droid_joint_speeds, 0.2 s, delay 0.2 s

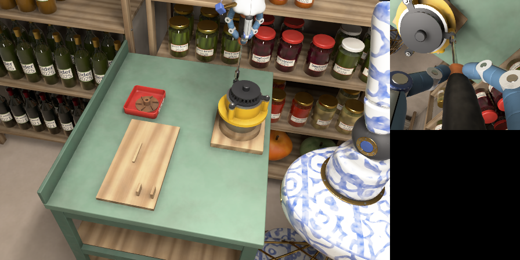R joints 39 13 -1 92 -3 72 41, 395 -293 328, 1 -7 -100, 18 -98 7, 18, tips 0 -14 145, 17 9 145, -16 9 145. Torso joints 586. Base. Camera 386 595 879, 10 -67 -73, -98 -18 3

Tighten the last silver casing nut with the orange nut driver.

[0.37, 0.01, 0.30, -0.01, 0.13, 0.01, -2.36, 0.98, 0.000, 0.000, 0.000, 0.000, 0.000, 0.000, 0.000, 0.000, 0.000, 0.002, 0.000, 0.000, 0.00]
